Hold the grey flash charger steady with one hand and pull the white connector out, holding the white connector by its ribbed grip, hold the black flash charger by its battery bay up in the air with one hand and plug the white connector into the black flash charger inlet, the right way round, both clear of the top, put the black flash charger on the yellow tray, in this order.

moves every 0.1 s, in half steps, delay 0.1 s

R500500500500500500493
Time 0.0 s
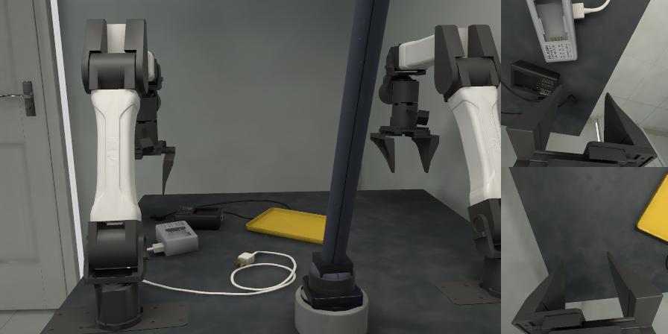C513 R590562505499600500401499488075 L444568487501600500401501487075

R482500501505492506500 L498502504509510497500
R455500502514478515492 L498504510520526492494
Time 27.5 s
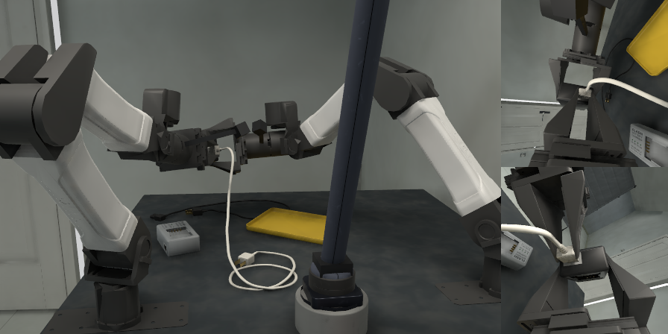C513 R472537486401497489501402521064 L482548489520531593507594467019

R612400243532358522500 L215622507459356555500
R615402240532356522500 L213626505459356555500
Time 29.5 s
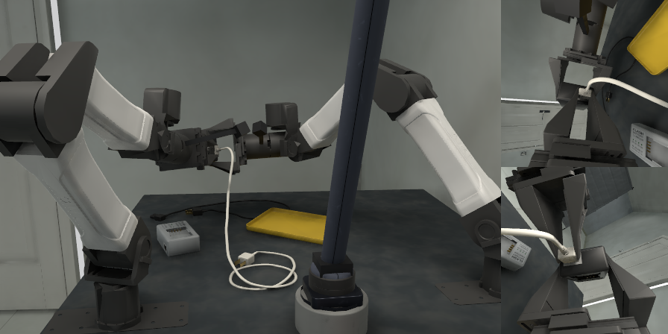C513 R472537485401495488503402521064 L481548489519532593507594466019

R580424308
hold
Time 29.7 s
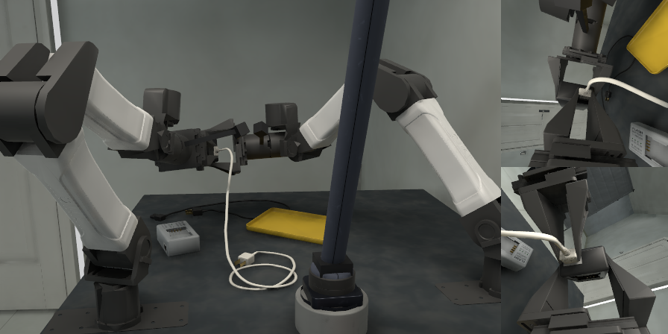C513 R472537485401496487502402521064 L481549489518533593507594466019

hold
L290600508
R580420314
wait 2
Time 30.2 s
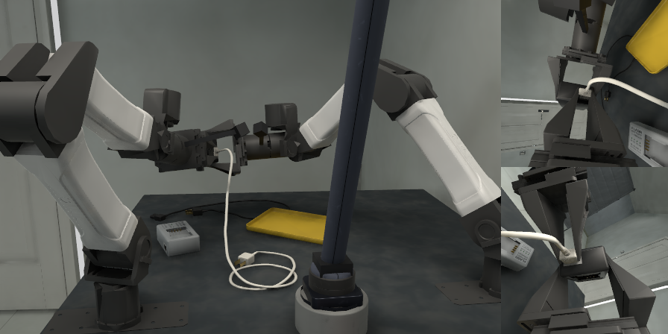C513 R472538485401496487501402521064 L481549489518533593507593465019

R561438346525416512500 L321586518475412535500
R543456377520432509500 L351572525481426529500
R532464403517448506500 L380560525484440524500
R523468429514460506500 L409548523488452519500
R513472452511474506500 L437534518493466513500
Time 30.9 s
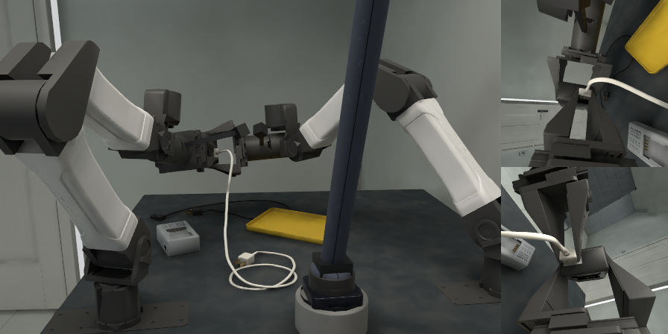C513 R472539486401498488500402521064 L481549489519533592507593465019

R495488518504508504500 L511500500501504501500
R492494532503516503500 L524492496504512499500
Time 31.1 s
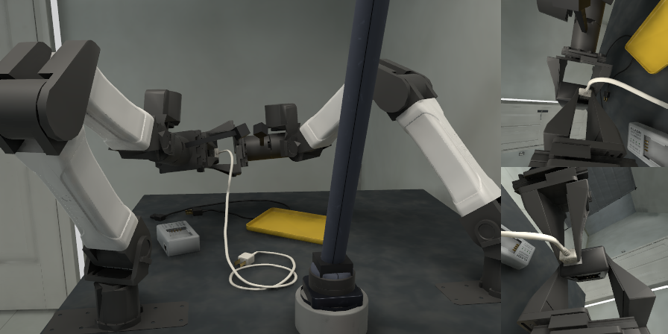C513 R472540486401498489500402521064 L482549489520532592507594466019

R492498544503522503500 L534486492504518496500
R492498544 L531486492
R490496537 L527486494
R490490518504510504500 L511494500503506500500
R491484503505502506500 L494502505500498503500
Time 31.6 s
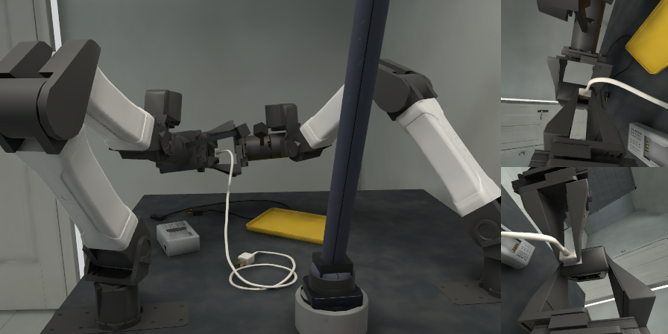C513 R472540487401498490500402521064 L482549489521532592507594466019

R493482498505500506500 L493504507500496503500
hold
L493504507
R494482503
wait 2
R494484503507502504500 L494504508500496503513
R494486503507500504500 L493508507497496503521
L490516495493494504500
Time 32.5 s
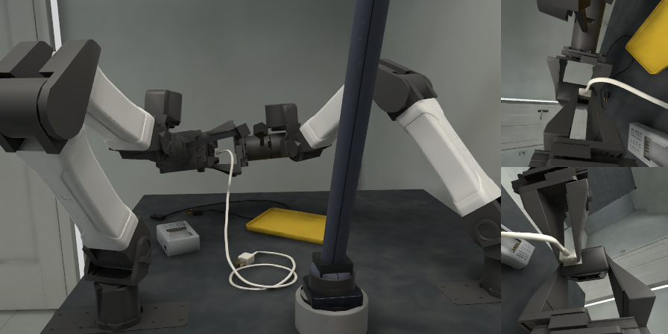C513 R472540487401498490500402521064 L482549489520532592507594465035

L488524478489494505500
L483536450480492508500
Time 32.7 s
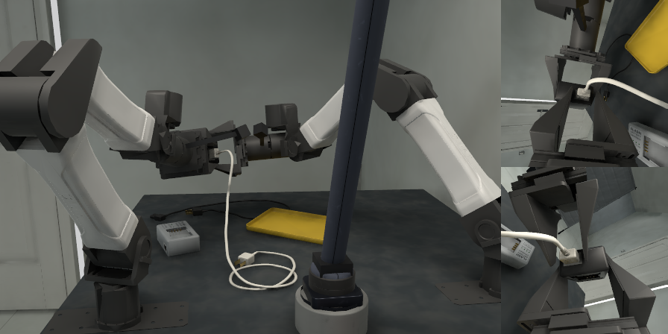C513 R472540487401498490500402521064 L482550489520533592507593465040

R496488501 L472544424471490511500
R506500500509498497500 L460536420471494519500
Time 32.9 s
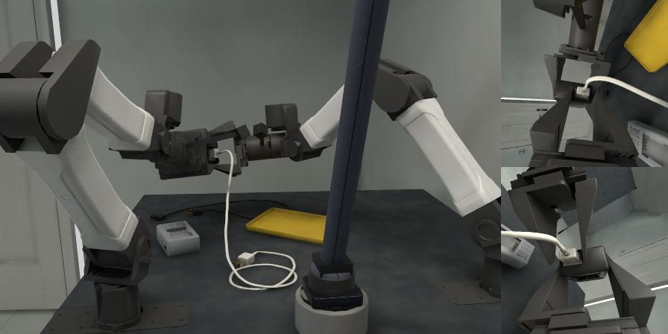C513 R472540487401498490500402521064 L481550487519534592507593464040

R517518498513496488500 L441534429471496530500
R538554491528492468500 L409542462470492547500
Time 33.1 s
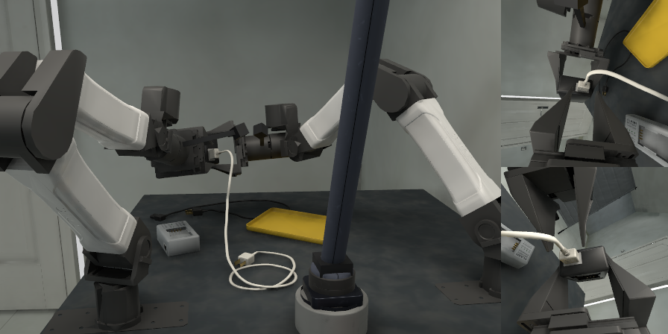C513 R472540487401498490500402520064 L480548483517536592506593463040

R563588482542488449500 L381544499471488560500
R592596481560488435500 L362526529477482563500
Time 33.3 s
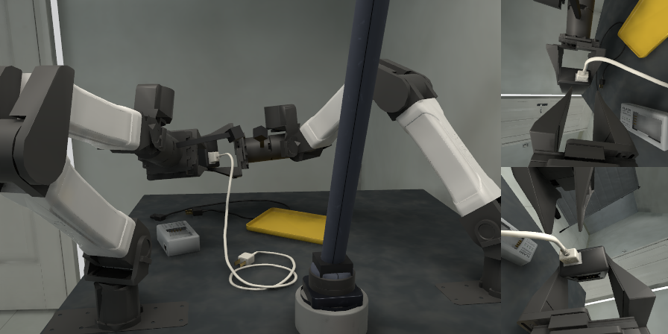C513 R473544487401504489494402518064 L473552480510543590500590456040

R618588485574486427500 L359512546483478558500
R630566492586486427500 L383504545489478544500
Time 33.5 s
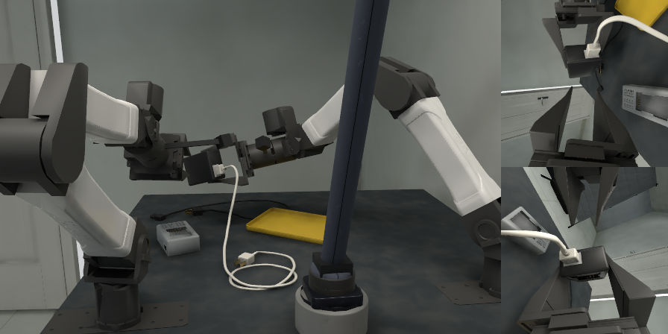C513 R477551486402519489480402508064 L464553482499548587491587452040

R633554501593488426500 L414496534494482528500
R631554505593488426500 L448486524498486513500
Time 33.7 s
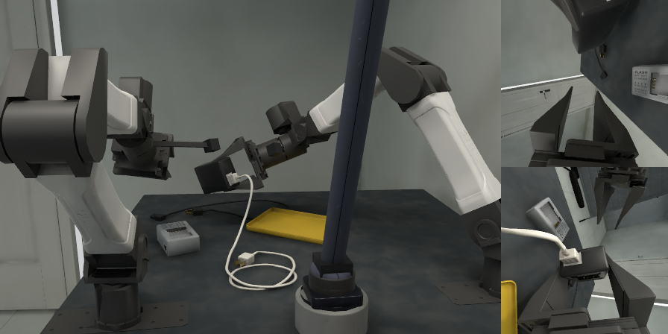C513 R484555486406534491467406492064 L455555485489551585486584448040

R630556509593490426500 L473478518503490503500
R628550522593492429500 L487474515506494500500
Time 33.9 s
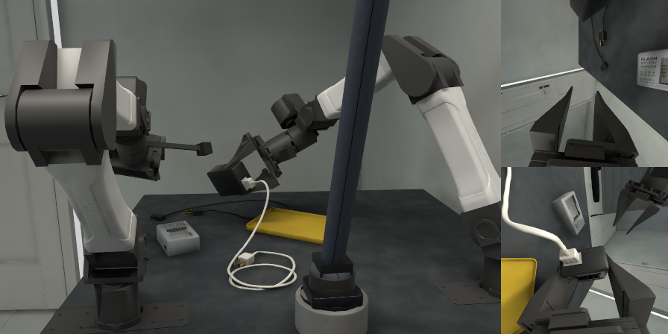C513 R491559486413548497454415475064 L452556486485553584485583446040

R625544533592496432500
R619538539591498433500
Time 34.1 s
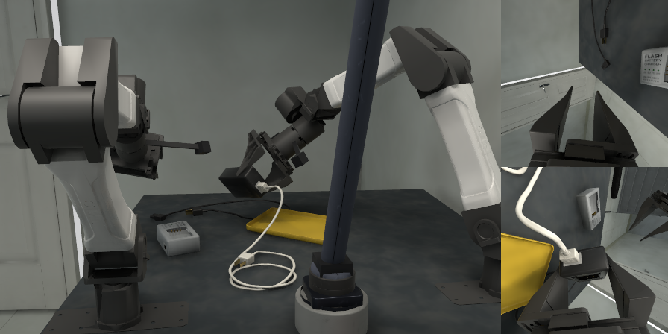C513 R498562487420560505443428460064 L452555487485552584485583446040

R609528548594502436500
R593514552595502440500
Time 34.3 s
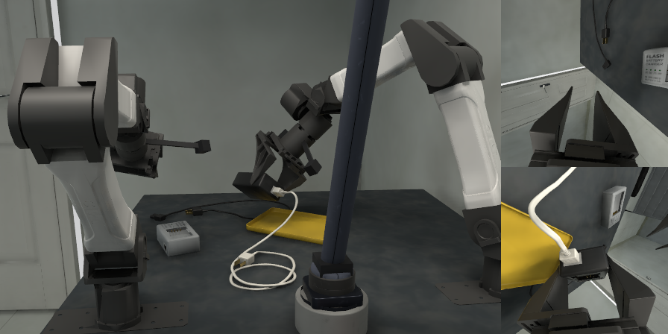C513 R506565488429569516434444449064 L452554487485552584485583446040

R579502555595502446500
R568496551590502453500
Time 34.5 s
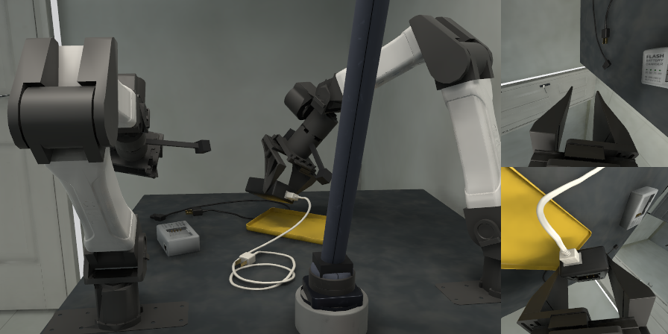C513 R512568490439574528428463441064 L452554487485552584485583446040

R555492550583502463500
R541494544571502474500
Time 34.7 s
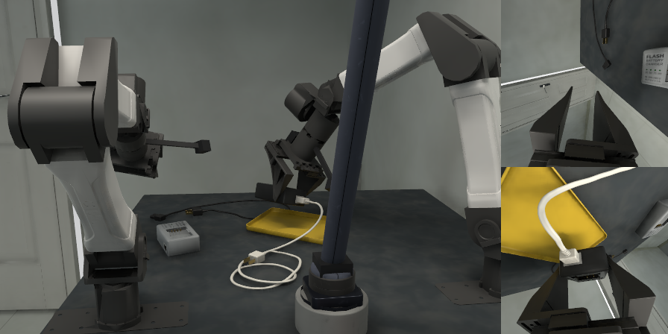C513 R517571491448576539425482436064 L452554487485552584485583446040

R527502535557498485500
R515518527538496494500
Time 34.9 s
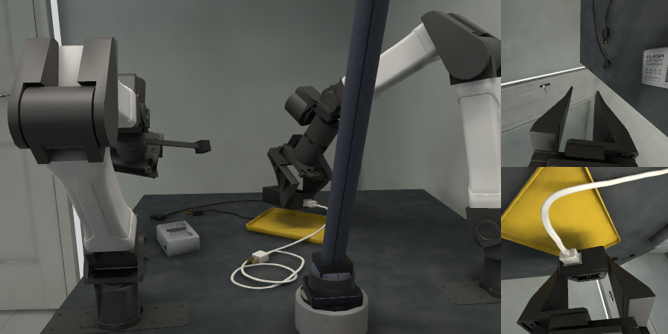C513 R520573492454574549424496435064 L452554487485552584485583446040

R506536521520494501500
R507538513507496504500
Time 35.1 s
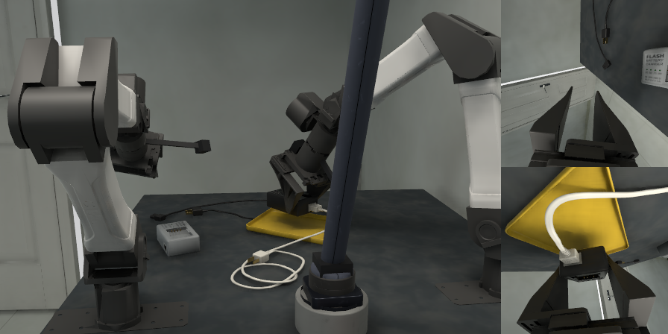C513 R523576493456573553425503434064 L452554487485552584485583446040

R505534506500498503500
R503526503497498503500
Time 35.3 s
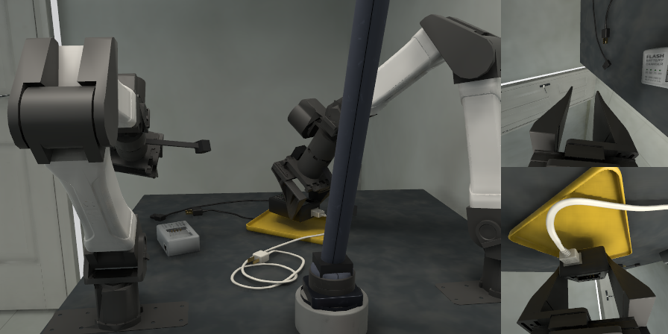C513 R523578493456572553426504433064 L452554487485552584485583446040

hold
R501514504
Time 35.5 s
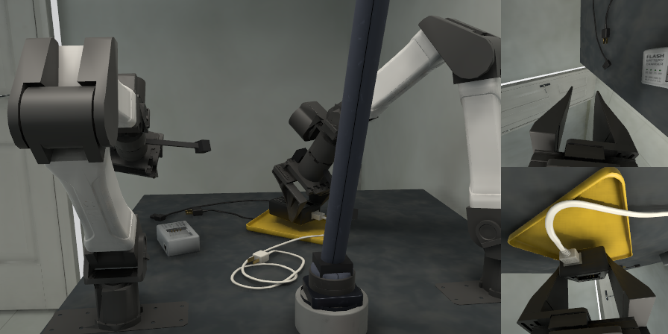C513 R524580493456573553426503433064 L452554487485552584485583446040

hold
R497506506
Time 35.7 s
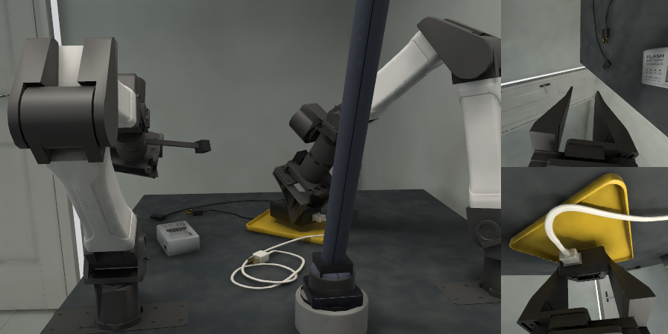C513 R524581493456573552426503433064 L452554487485552584485583446040

R490494507503500511500
R483488505504502518500
R483508500501502518500
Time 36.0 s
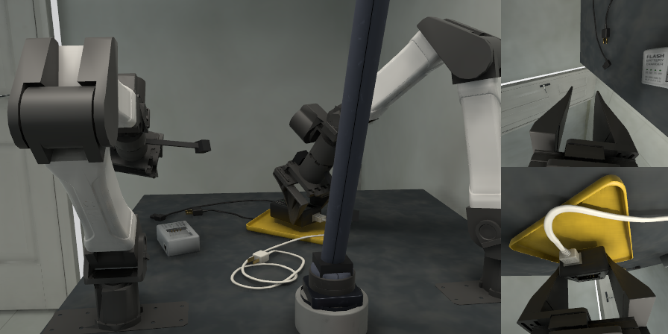C513 R524581492455573552426503433064 L452554487485552584485583446040

R489530494497502514500
R499538490496502507500
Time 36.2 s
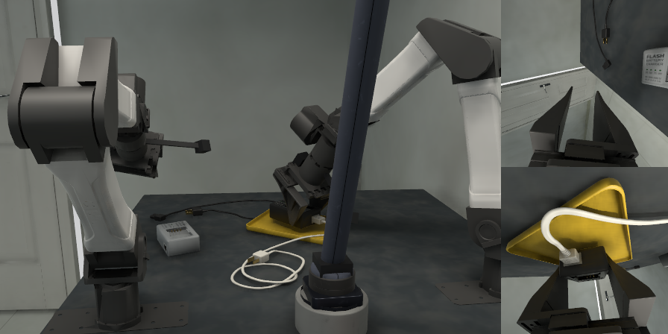C513 R523582492454572552426501433064 L452554487485552584485583446040

R505538490494502503500
R504530493494502500500
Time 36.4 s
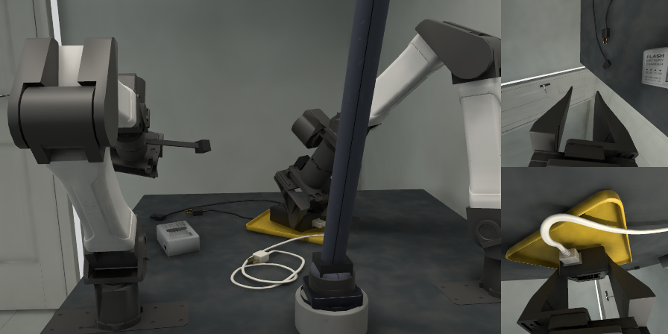C513 R523583491453572552426499433064 L452554487485552584485583446040

R507530493
hold
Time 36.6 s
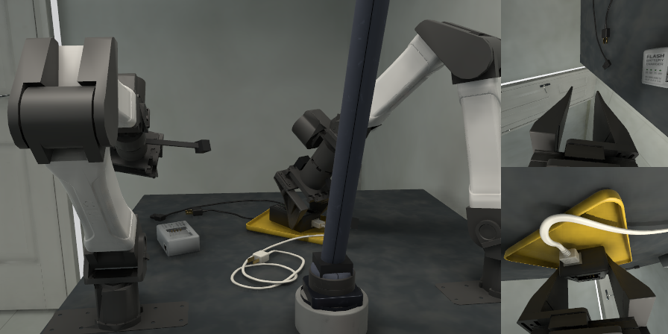C513 R523583491453571552426499433064 L452554487485552584485583446040

hold
R502516496496502498500
R496504498499502501510
R496502498
R496502498
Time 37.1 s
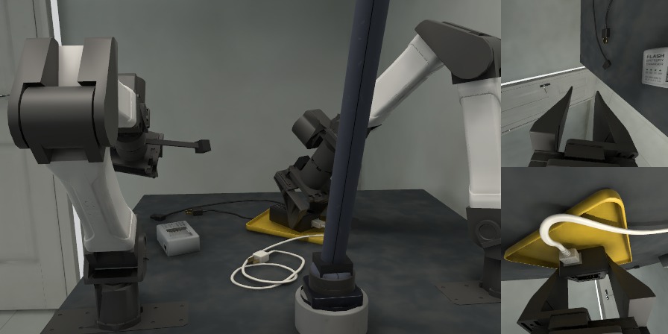C513 R523583491453571552426499433074 L452554487485552584485583446040

hold
R499500499
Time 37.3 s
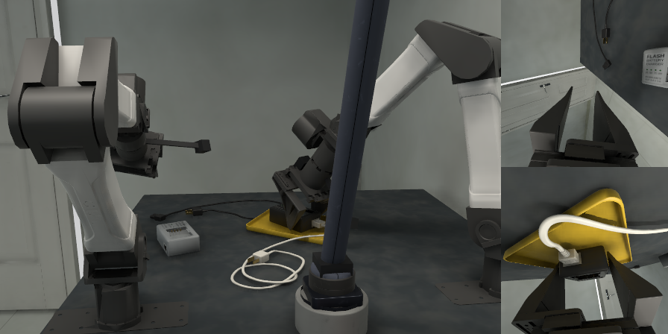C513 R523583491453571552426499433074 L452554487485552584485583446040

R502488493497500500500
R509472486497500497500
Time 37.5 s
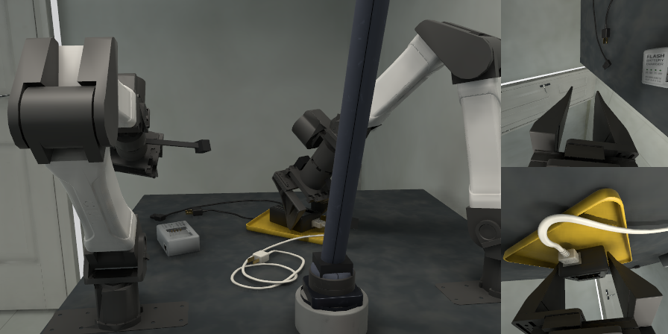C513 R523583491453571552425499433074 L452554487485552584485583446040

R523456472493502493500
R538436459490502490500
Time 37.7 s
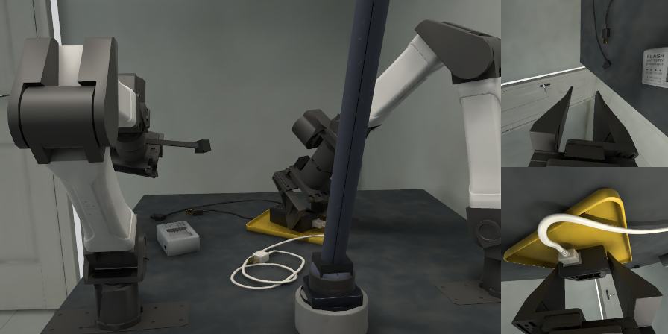C513 R523583491453572551426499433074 L452554487485552584485583446040

R550404450488502487500
R551378452489504488500
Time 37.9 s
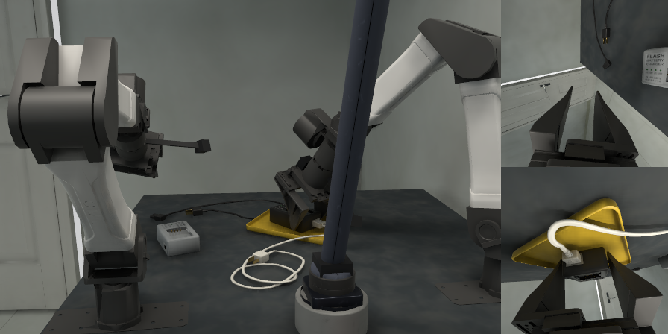C513 R526581488455575549426499433074 L452554487485552584485583446040

R528356474500502500500
R502350496510502510500
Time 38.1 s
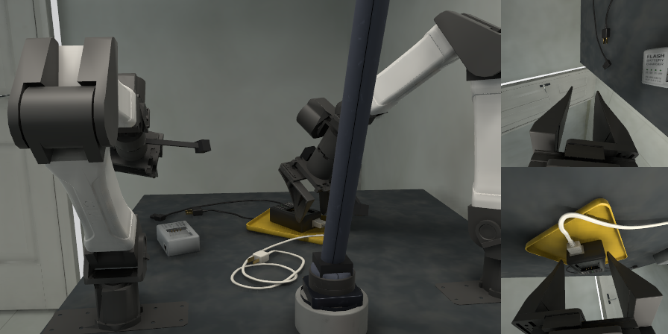C513 R528573486456576549425499433074 L452554487485552584485583446040

R491380503512502513500
hold
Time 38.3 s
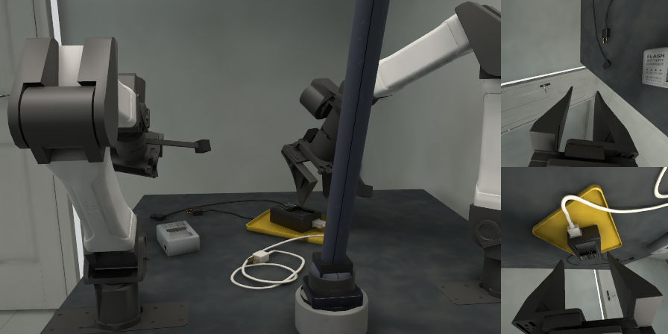C513 R528563486454573550425499434074 L452554487485552584485583446040

hold
hold
